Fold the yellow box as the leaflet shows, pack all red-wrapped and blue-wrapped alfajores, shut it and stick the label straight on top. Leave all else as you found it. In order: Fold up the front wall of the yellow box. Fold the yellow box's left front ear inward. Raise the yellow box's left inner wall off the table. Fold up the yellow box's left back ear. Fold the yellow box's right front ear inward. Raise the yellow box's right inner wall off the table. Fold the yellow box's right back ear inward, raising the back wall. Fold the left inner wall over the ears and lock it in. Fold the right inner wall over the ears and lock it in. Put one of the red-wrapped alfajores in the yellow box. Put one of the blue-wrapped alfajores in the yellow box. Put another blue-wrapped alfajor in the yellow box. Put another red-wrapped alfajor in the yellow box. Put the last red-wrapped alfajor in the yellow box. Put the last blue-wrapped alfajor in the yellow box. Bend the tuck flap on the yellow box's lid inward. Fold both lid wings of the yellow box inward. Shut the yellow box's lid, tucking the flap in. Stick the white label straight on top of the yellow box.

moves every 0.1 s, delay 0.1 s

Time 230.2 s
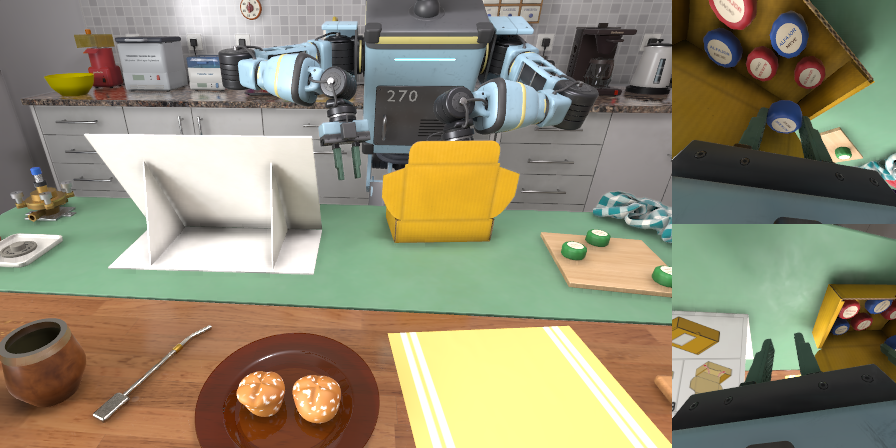C526 R504581480511593464596500528030e433524539 L572590465517593467589499545044e637541503

L501500500
hold
hold
L500501500
L501510496
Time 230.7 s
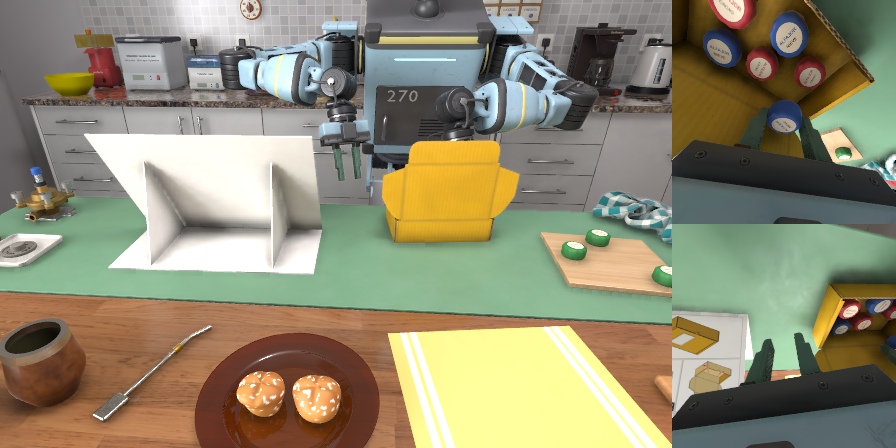C526 R504581480511593464596500528030e433524539 L572590465517593467589499545044e637541503

L501521494500500501500
L500530495
L500533498
L500528500
L500519500
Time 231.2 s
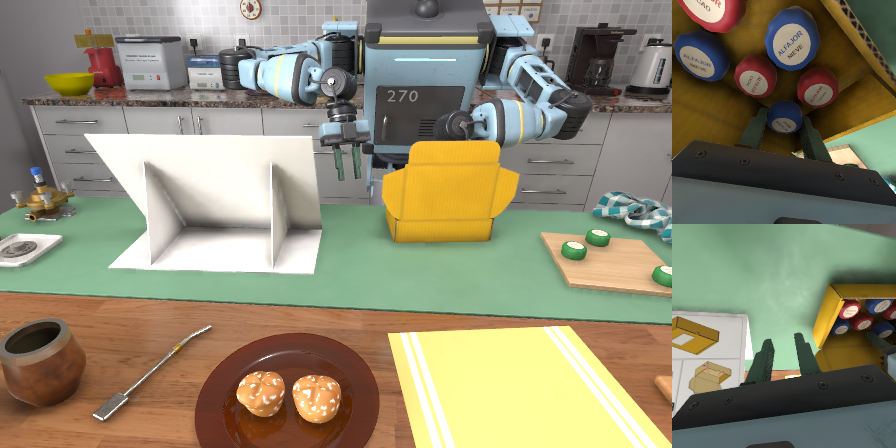C526 R504581480511593464596500528030e433524539 L573603463517593467589500545044e636547505

L499509500
hold
hold
R502497497499497498512 L500501500500500500510
R505494494497493497500 L500500500500500500509
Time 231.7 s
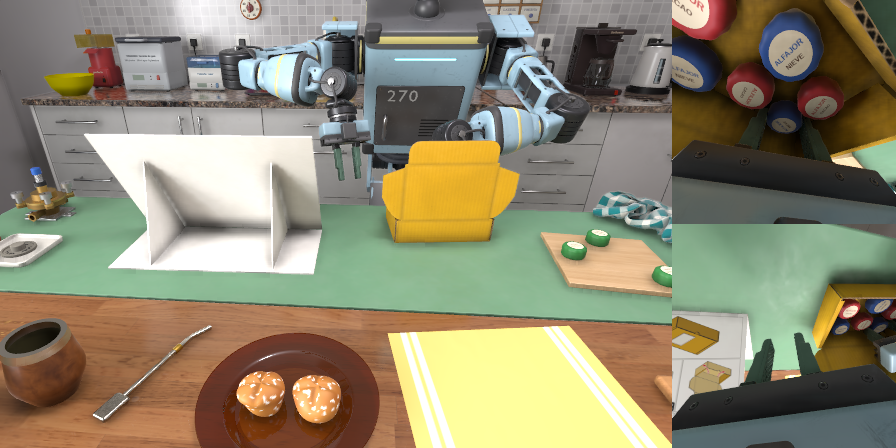C526 R505581480511592464596500529033e433524539 L573607463517593467589500545044e636550506

R508490490496488495500 L500494500e501494498
R510486487495484493500 L500486500
R511484486494482492500 L500478502
R511484486494482491500 L500472504
R511483486494482491500 L500468507
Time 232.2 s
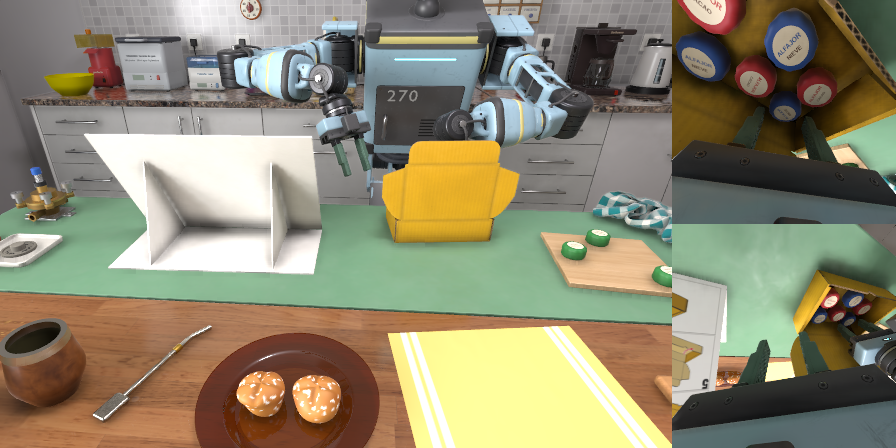C526 R509574474532587462584492554042e431523541 L572600463517593467590500545053e637547505

R511483487494482492500 L501468509499501500500e505485496
R512483487493482492500 L504476511497504499500
R512483487493481491500 L508485511495508498500
R511484487494481491500 L510493510494510498500
R511484487494482492500 L510497509493510498500
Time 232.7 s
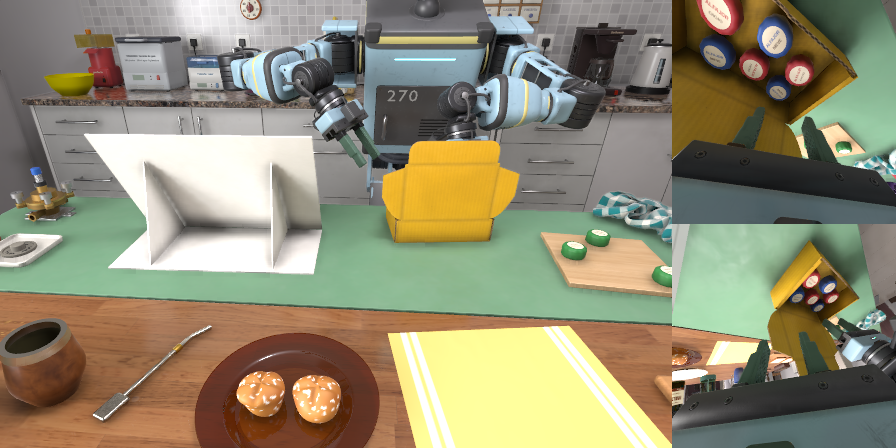C526 R516565466558575468559488580042e432525541 L575587469515590460593501537053e641541503

R511484488494482492500 L510499509493511498500
R510483489493482492500e512506487 L510500509493511498500
R510484489493481492500e514506485 L510500509493511498500
R510483489494481491500 L510499509494511498500
R510484489494482491500 L510499509494511498500
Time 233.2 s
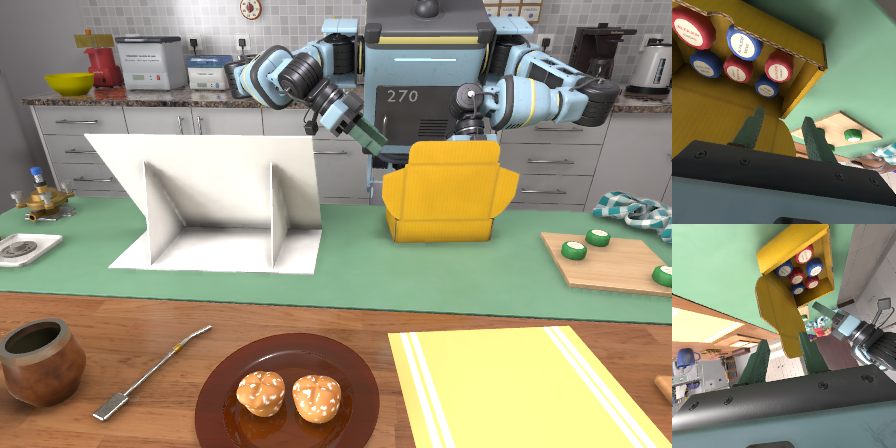C526 R521556460577561485526492596042e438529534 L580586474508584446599501516053e652540506

R511485489494483492500 L509501508493510499500e518496507
R518492492495485494500 L507511503495507499500
R524500494496488495500 L504520497498504499500
R528509497498494497500 L501524494
R528514499 L501523493
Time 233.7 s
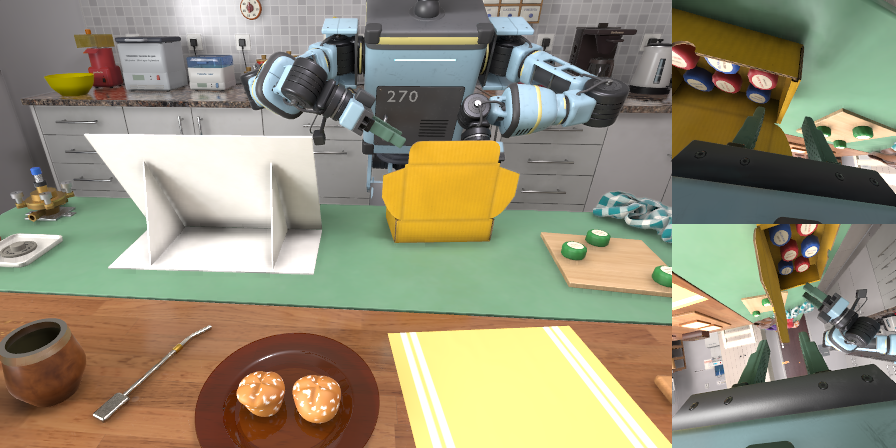C526 R531552455586550503498499600042e451533523 L584592475502579439600500503053e660541510

R525515501e510505495 L500520495
R520512501 L500515496
R511506501 L500508497
hold
R500500500
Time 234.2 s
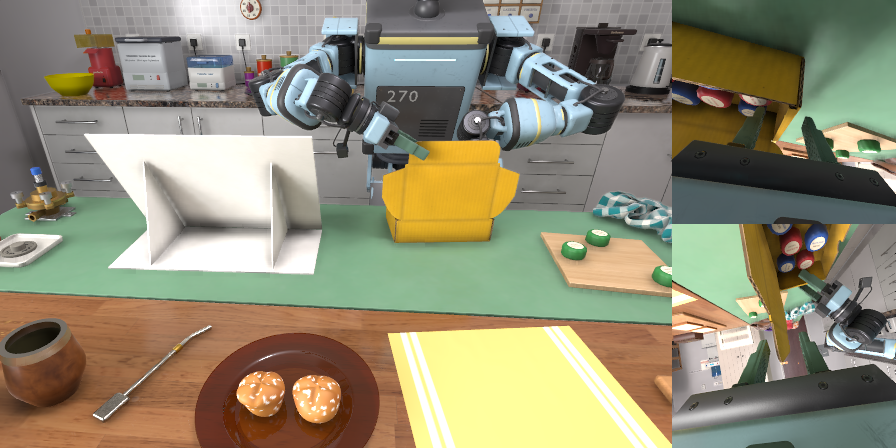C526 R541558455587550503497499600042e457537520 L584600473502579439600500503053e659545511

hold
R500500500500500500496 L500500500499500500496
hold
R500500500500500500496 L500500500500500500496
L500500500
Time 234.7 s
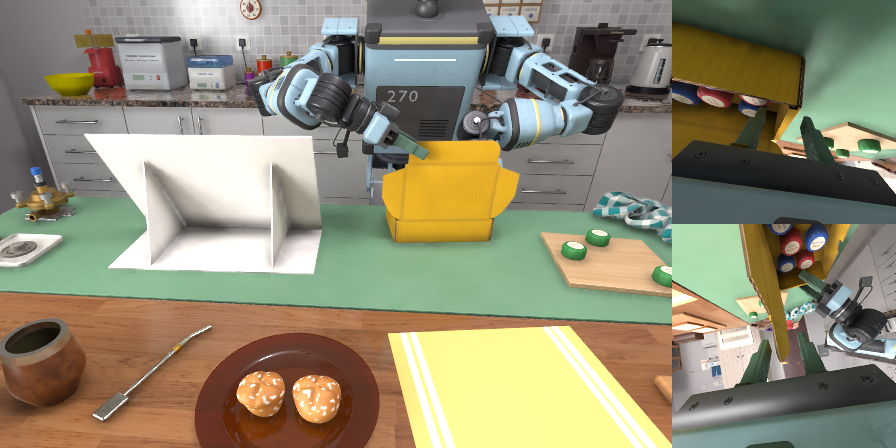C526 R541558455587550503498499600038e457537521 L584600473502579438600500503049e659546511

R500500500500500500496 L500500500500500500496
hold
R500500500500500500496 L500500500500500500496
hold
R500500500500500500496 L500500500500500500496
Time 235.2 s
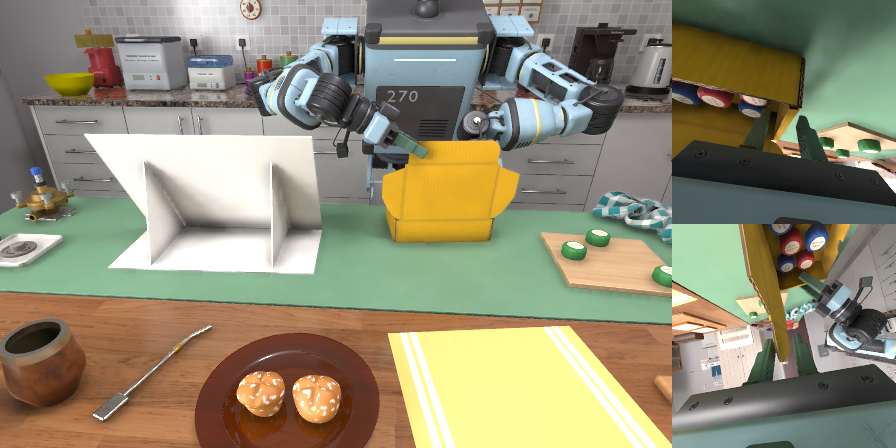C526 R541558455587550503498499600026e457537521 L584600473502579438600500503037e659546511

hold
R500500500500500500496 L500500500500500500496
hold
R500500500500500500496 L500500500500500500496
hold
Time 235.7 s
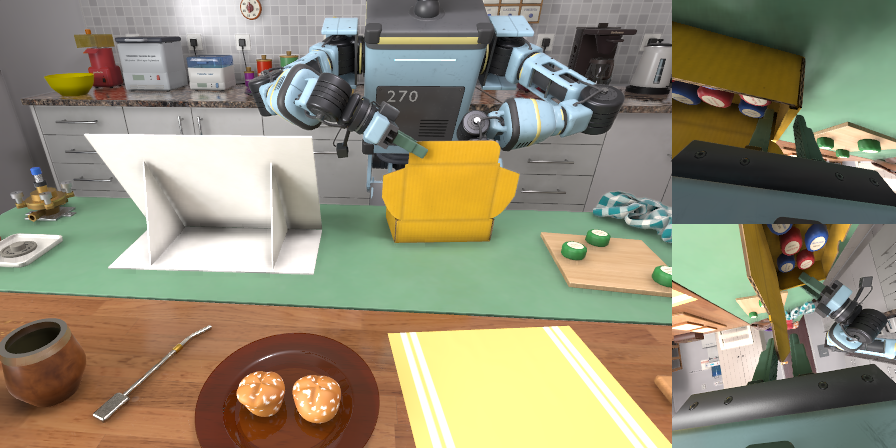C526 R541558455587550503498499600014e457537521 L584600473502579438600500503025e659546511

R500500500500500500496 L500500500500500500496
hold
R500500500500500500497 L500500500500500500496
hold
R500500500500500500497 L500500500500500500496
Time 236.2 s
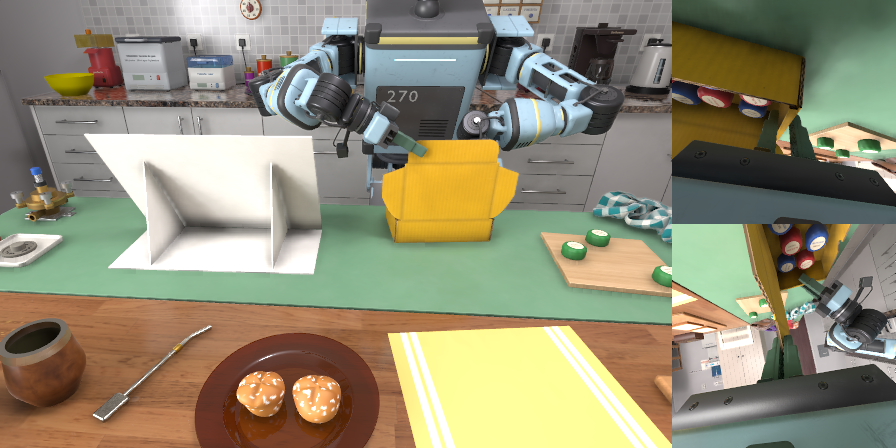C526 R541558455587550503498499600003e457537521 L584600473502579438600500503017e659546511

hold
L500500500500500500497
R500500500500500500506
L501500500500500500497
hold
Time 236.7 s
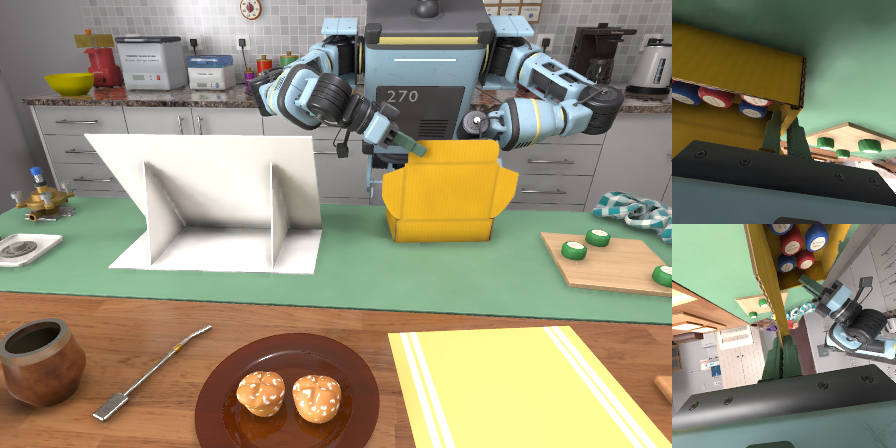C526 R541558455587550503497499600002e457537520 L584600473502579438600500503009e659546511

R499500500499500500500
R499500499493500500500 L501501500
R499501498486500499500 L501502500
R499501499477500499500
R499502501468500499500e479511518
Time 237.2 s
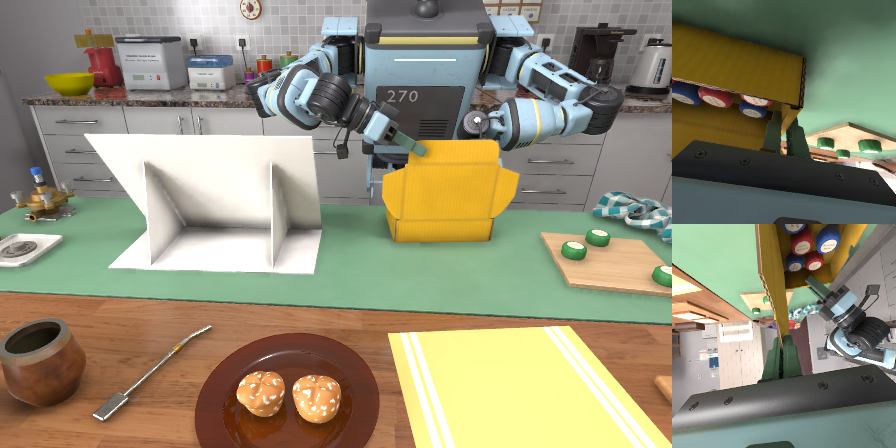C526 R541558455587550496497514599002e455538522 L584600473501579438600500503009e659546511

R499504502463500498500
R498505502460500498500
R498506502459501498500e484524524
R498507501460501498500e489527524
R498507499462501498500e498533522
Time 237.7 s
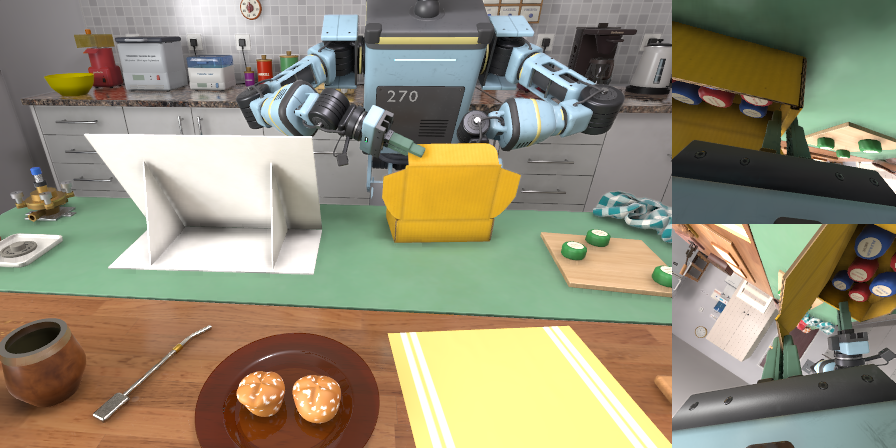C526 R541559457588536468497570571002e445547533 L584600473501579438600500503009e659546511

R498507498463501498500e506541523
R498507497464501498500e519553525
R497507497465501498500e536564528
R496506496471502498500e540556526
R495505496481503498500e531535517
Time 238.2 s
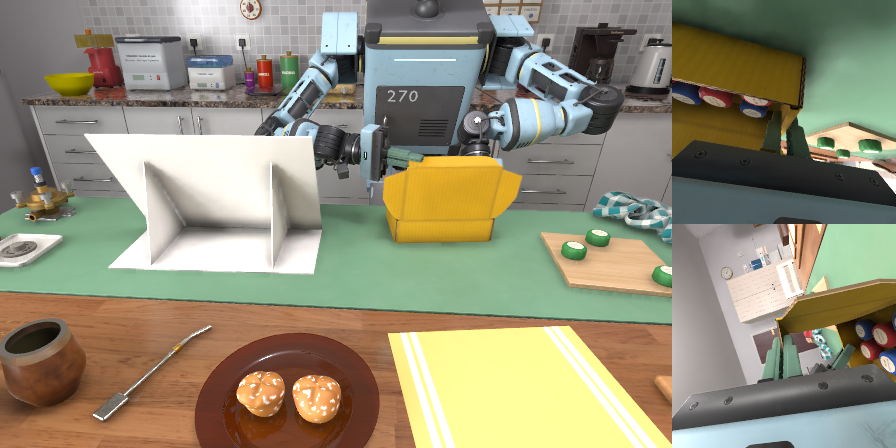C526 R542563457589503454499600505002e453572546 L584600473501579438600500503009e659546511

R495503496489503498500e520519510
R496503496491503498500e517515508
R496503496492503499500e516514507
R496503496492503499500e517513507
R498499497491502498500e529517507
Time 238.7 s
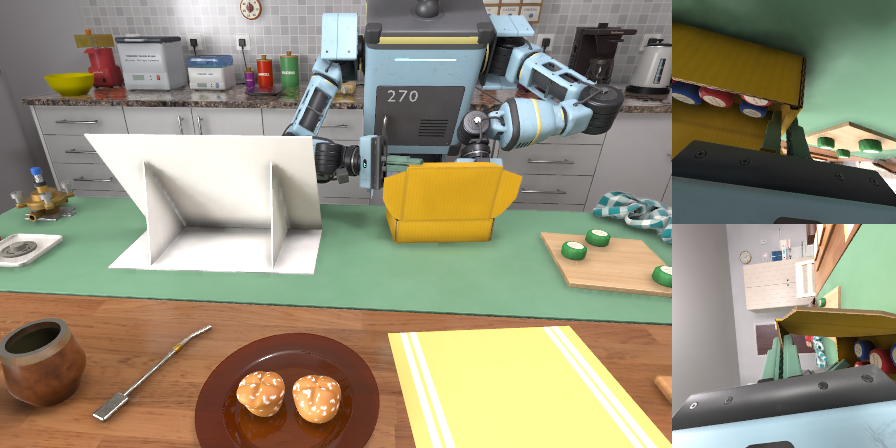C526 R542565456589494455500599486002e465584551 L584600473501578438600500503009e659546511

R498497498491502498500e557525510
R496503499e568525512
R496504499498503498500e545514509
R496502498503503498500e514504504
R496498498515502499500e494499501
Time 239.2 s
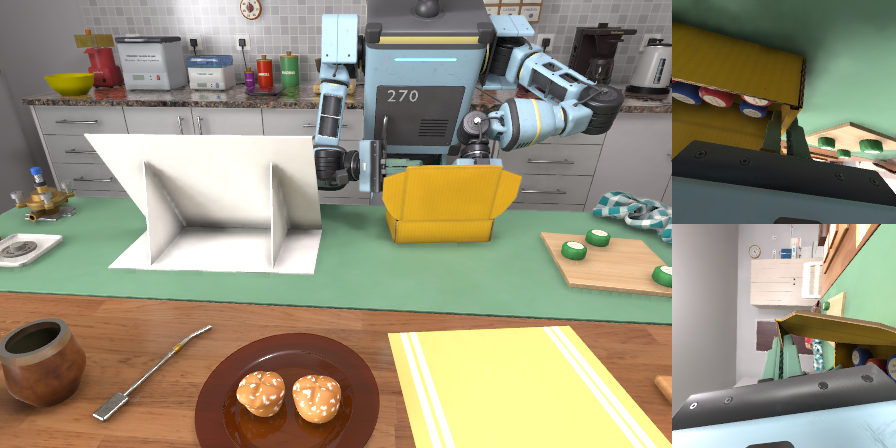C526 R542565456589488456500597475002e488593554 L584600472501578438600501503009e659546511

R496496500526502500500
R497494501532501500500
R497494501534501501500
R498493501536500501500
R498494500536500501500
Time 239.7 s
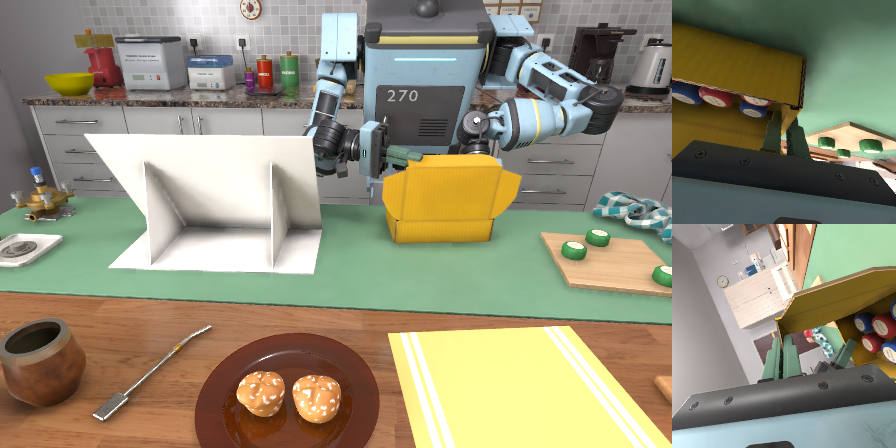C526 R542562457588514455498597526002e480589550 L584600472501578438600501503009e659545511

R498495500532500500500e494483478
R498497500525500500500e499487482
R498499500514500500500
hold
R498501500502500499500
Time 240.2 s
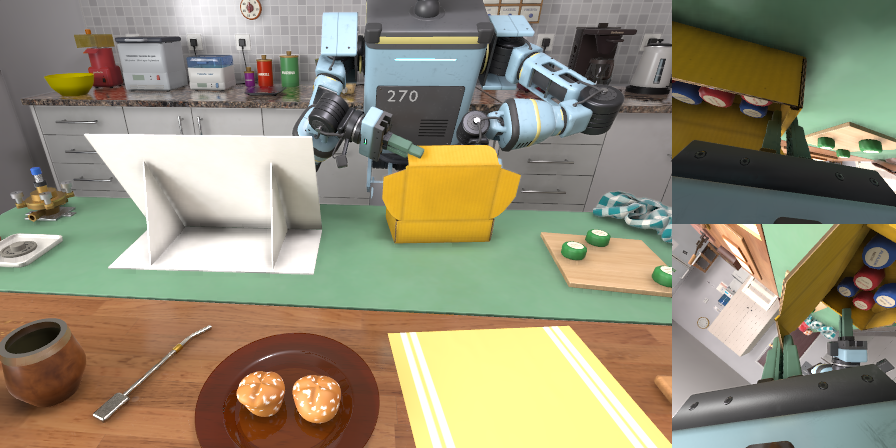C526 R542560457587533464497577564002e476581540 L584600473501578438600501503009e659546511

hold
R500500500500500500500 L500500500500500500500
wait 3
R500500500500500500534 L500500500500500500527
hold
hold
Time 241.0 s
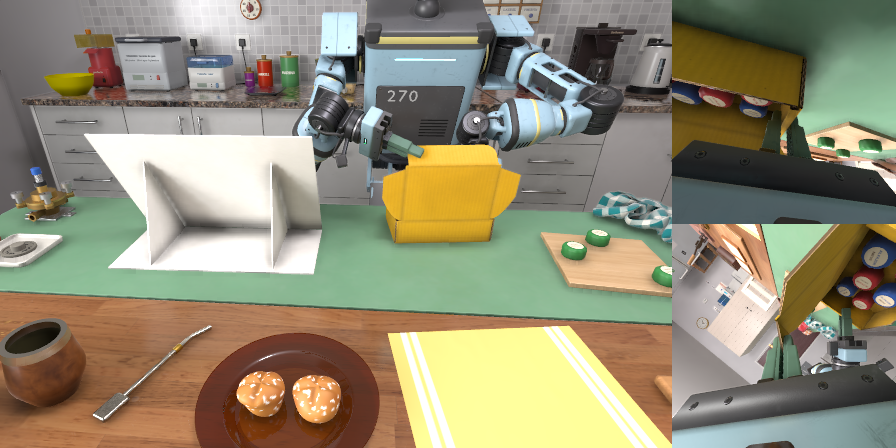C526 R541560457587533464497577564008e476581540 L584600472502578438600500503016e659546511

hold
R500500500
R493498502501500499500 L500492501
R485496505 L501482502501501499500
R475492509 L502473500503507499500
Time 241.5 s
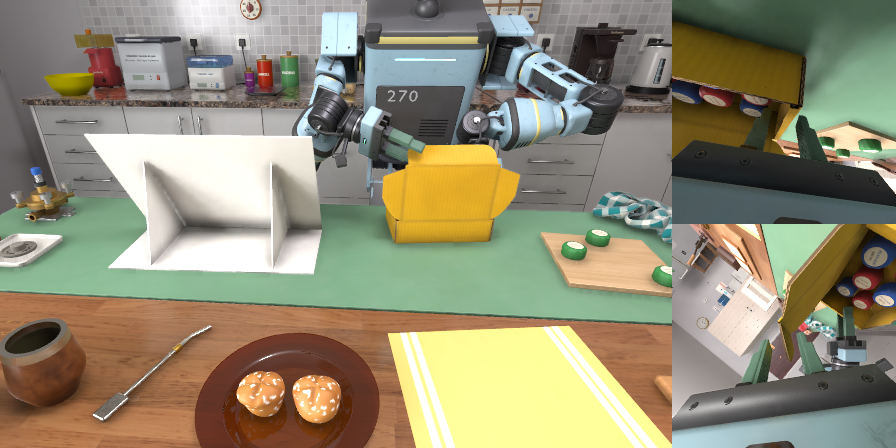C526 R540559457588533465497577564036e476581540 L584599473502578438600500503036e659545511

R468490512501500500500 L503469498505514500500
R472492507506502504500 L505471497506520500500e524471506
R482497500512503509500 L505476496507523500500
R490500495515504512500 L505479496507524500500
R494502492516505513500 L506480497508525500500
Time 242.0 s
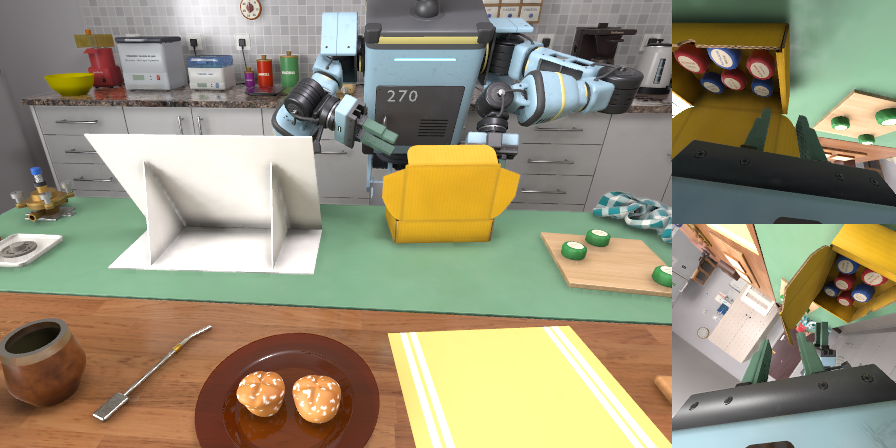C526 R527555461584541465495570571036e466577541 L586584472486584447597501475036e669533513

R495502492516505514500 L506480497508525500500
R495502492516505514500 L506479497507525500500
R495503492517505513500 L507480498507525500500
R495502493517505513500 L507480498508525499500
R495502494516504514500 L507480496507525499500
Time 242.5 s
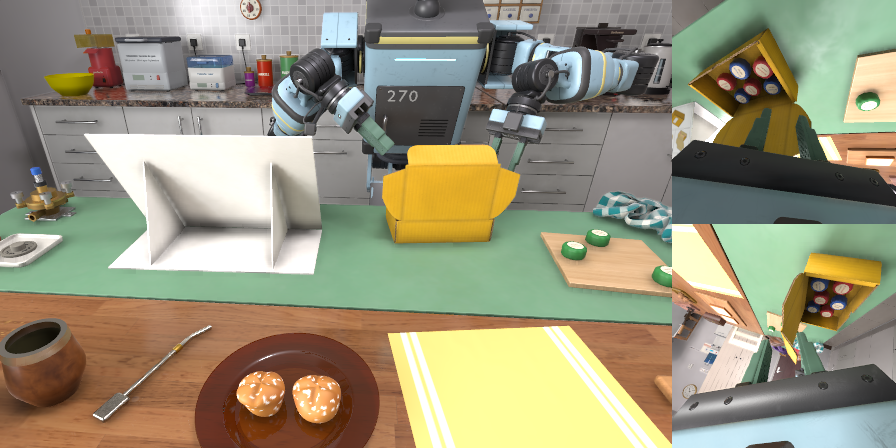C526 R523557456568570475489543590036e465563528 L589573470466590471575507435036e678524518

R494501494516504514500 L507481493505526499500e496490496
R494501494516505513500e505465480 L508483486502526498500
R495501494516505513500e502460482 L508485480500526497500
R494502494516505513500e506459483 L507486477498526496500
R496503495515504513500e511463485 L508488476498525496500
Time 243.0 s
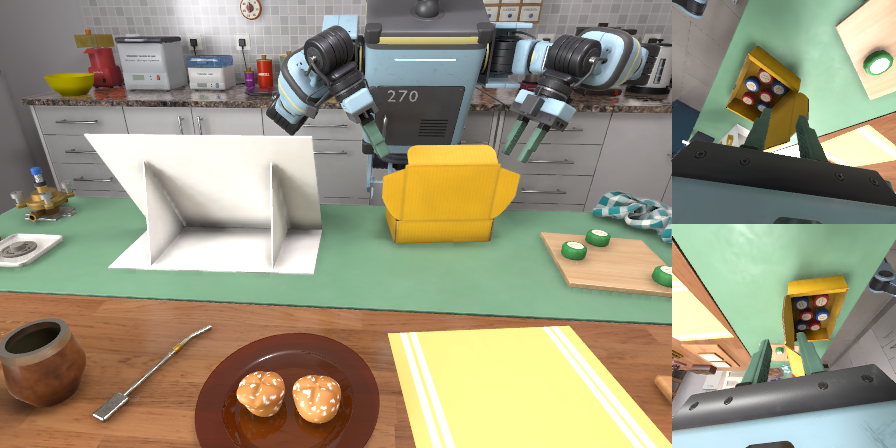C526 R520557453546589495491510599036e468545517 L593562464461592495537511408036e674519515

R501513497510503509500e508478491 L504498479498521497500
R507527500505502504500e504501499 L498512486498516498500
R510531502 L492523493498509499500
R511528503 L490529498499503499500
R509523502 L490529501
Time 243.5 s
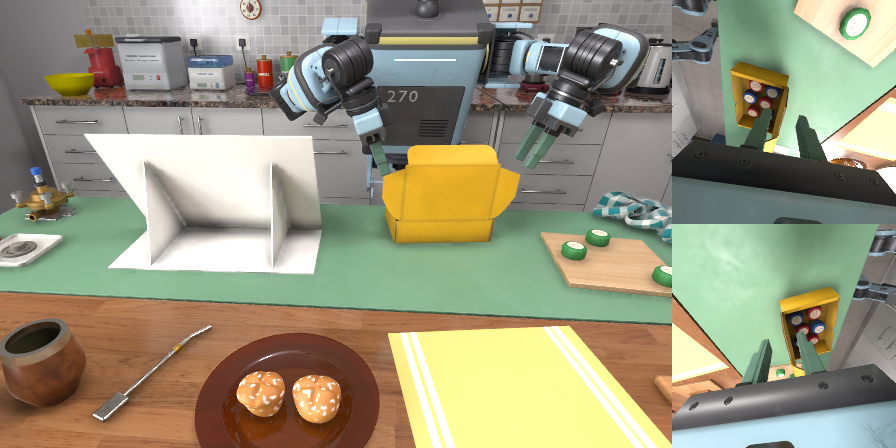C526 R521565452534594508496492600036e472538514 L594563455465594505505507400036e664520508

R507518502 L491524501500500500500
R504511501 L494515501
hold
hold
R500500500
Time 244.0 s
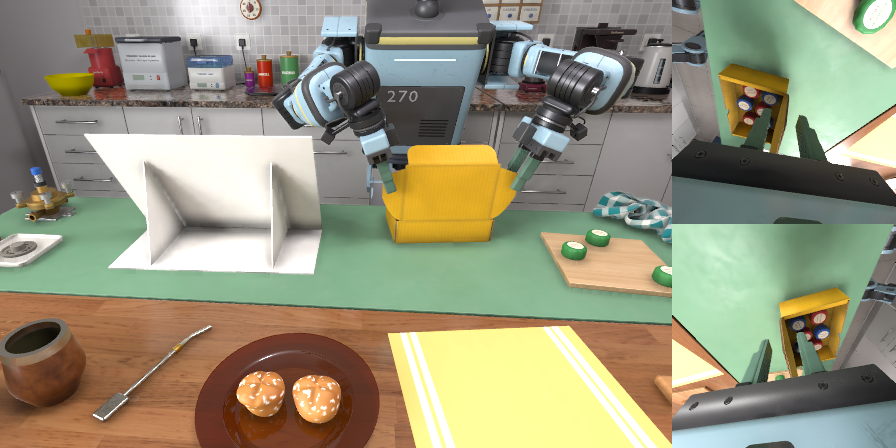C526 R524575453534594508496493600036e473543515 L590575455466594506504507400036e662525508

R500500500500500500496 L500500500500500500496
hold
R500500500500500500496 L500500500500500500496
hold
R500500500500500500496 L500500500500500500496
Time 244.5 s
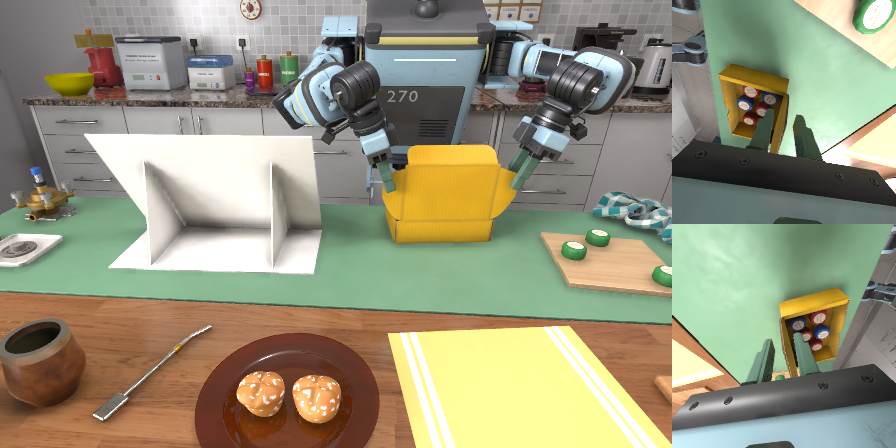C526 R524575453534594508496493600028e473543515 L590575455466594506504507400028e662525508

hold
R500500500500500500496 L500500500500500500496
hold
R500500500500500500496 L500500500500500500496
hold
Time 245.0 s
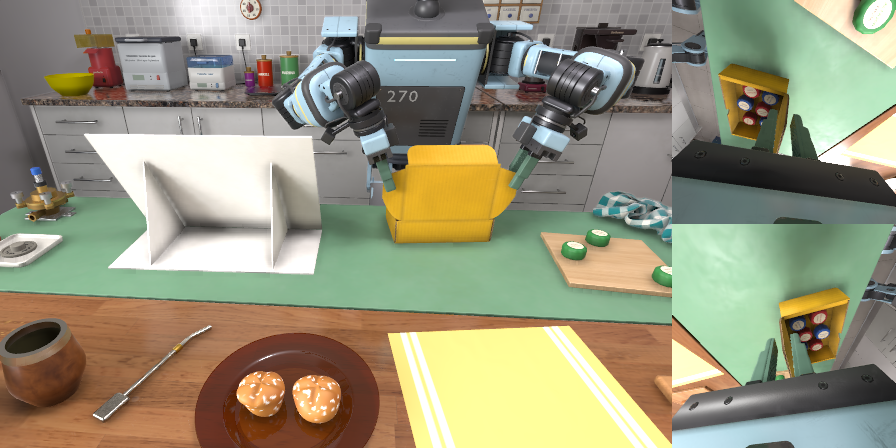C526 R524575453534594508496493600020e473543515 L590575455466594506504507400020e662525508

R500500500500500500496 L500500500500500500496
hold
R500500500500500500497 L500500500500500500497
hold
R500500500500500500497 L500500500500500500497
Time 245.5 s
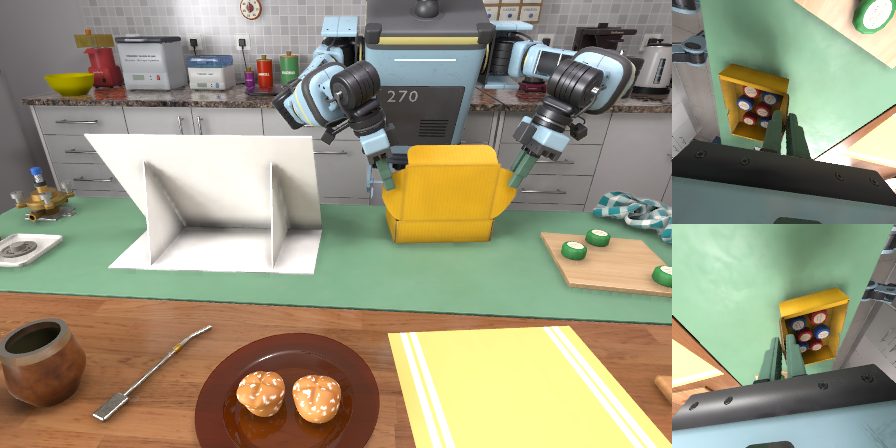C526 R524575453534594508496493600008e473543515 L590575455466594506504507400008e662525508

hold
R500500500500500500497 L500500500500500500497
hold
hold
R500500502500506500506 L500500502500494500506
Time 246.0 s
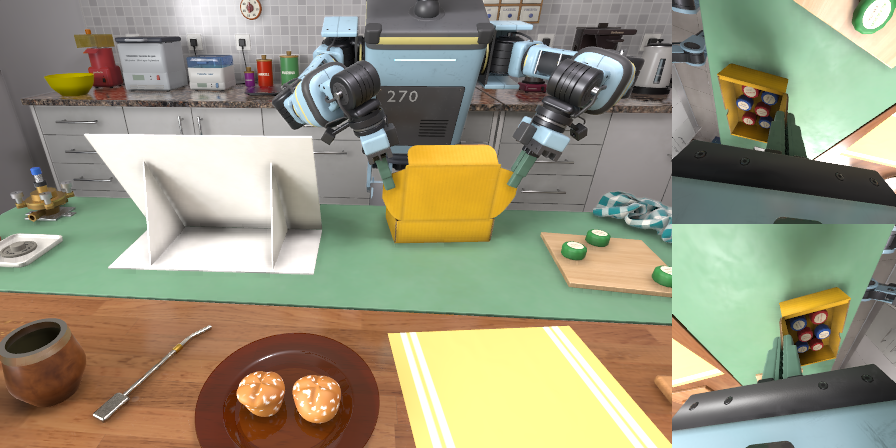C526 R524575452534594508496493600002e473543515 L590575455466594505504507400002e662525508

R500499504500514501500 L501500504500487499500
R501499506501522502500 L500500505500479499500e510495505
R501499506502527502500 L499500506501473498500e508493504
R502499507502531502500 L498500506502468498500e506493503
R503499507503533502500 L496499506503466497500
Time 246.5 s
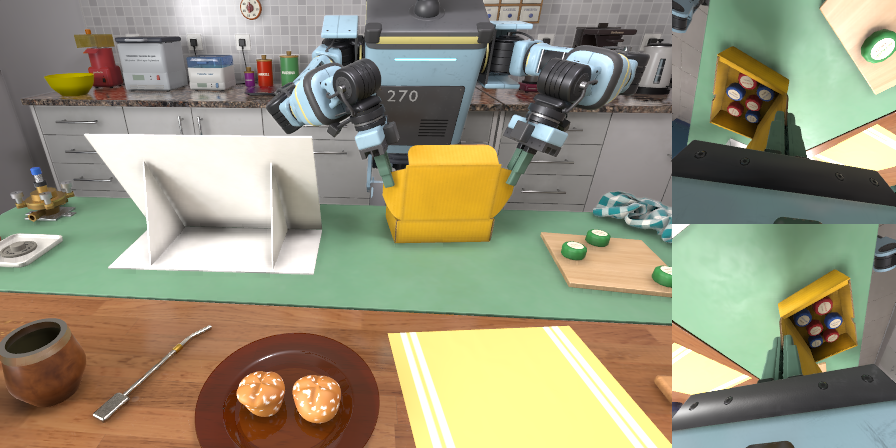C526 R525575455532595495532494594002e468546518 L589575457468595493539506408002e666524510

R504499506503535503500 L495499506503466497500
R505499505503535503500 L494499505503465497500
R506499505504535504500 L494499505503465497500
R507499505504535504500 L493499504503465496500e485491492
R508500504503535504500 L492500502502465496500e480491490
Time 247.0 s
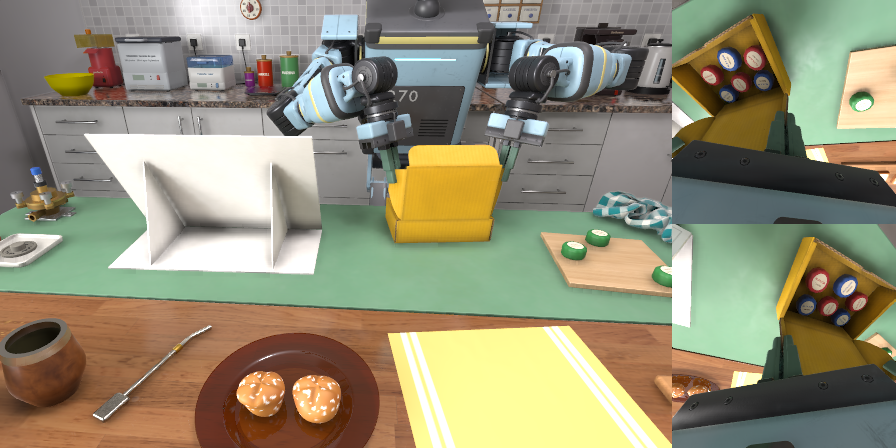C526 R528574458520596482579494561002e468550519 L587574460481596482583506445002e664521508

R508500502503534504500e515495492 L492500501502466496500e478493489
R508500501503531503500e511487490 L493500500502469496500
R507500501502526503500e507483491 L494500500501473497500
R504501505496519501500e498492498 L495502504494481498500
R502503511488511499500e487507507 L497503510486489499500
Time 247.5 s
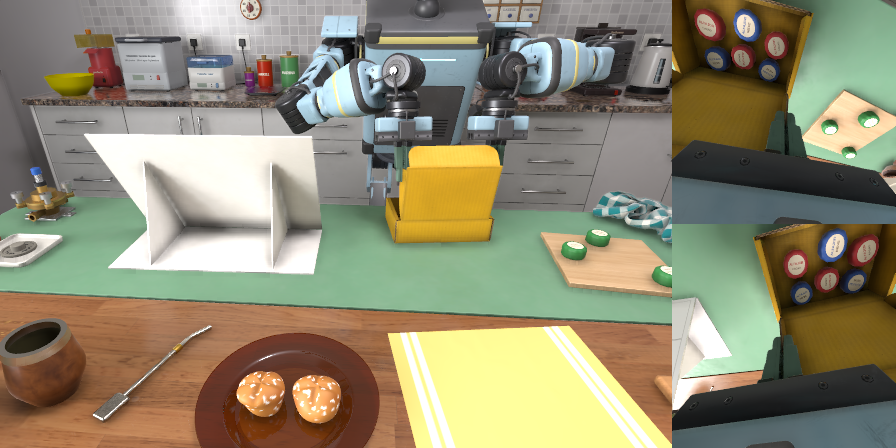C526 R532574459499597477600501502002e474546515 L582574461502598478600499506002e652517503

R500506515481505498500e477517515 L499506515479496499500
R498508518476501498500 L500509517475500499500
R497511518474499498500 L500512518472500499500
R498514518473500498500e478529527 L500514518471500499500
R498516516472501498500 L500517516470499498500
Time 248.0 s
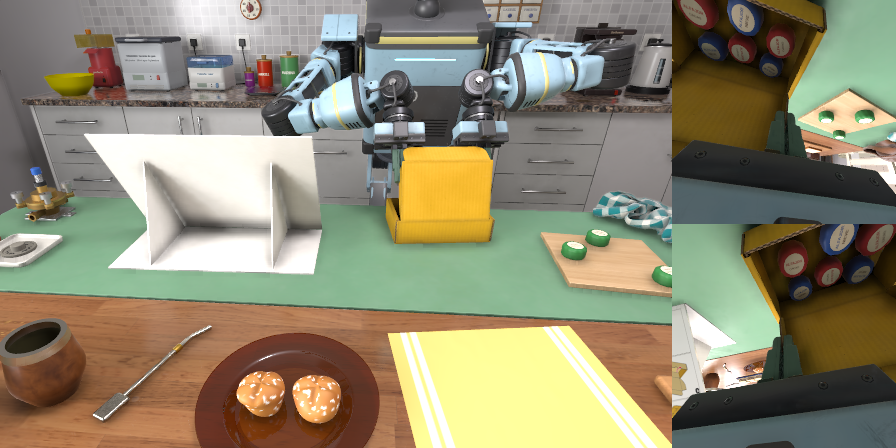C526 R532578467499581442600499497002e463554523 L581577468505582443599502510002e655519504

R497518514472501498500 L500518515471499499500
R498517512475500498500 L500518513474499499500e480527496
R498516510477500498500 L501517511477500499500e479526498
R498511507485500499500 L501511507485500500500e486518500
R499505503 L501506503
